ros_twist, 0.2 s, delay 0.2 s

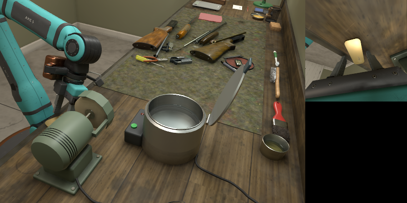R 263 -138 15, -18 -37 -91, 90 -44 0, 60. Camera 711 -627 540, -25 77 -58, 93 36 9

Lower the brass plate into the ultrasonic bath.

twist: {linear: {x: -0.001, y: -0.002, z: 0.000}, angular: {x: 0.00, y: 0.00, z: 0.00}}
gripper: {position: 0.023}
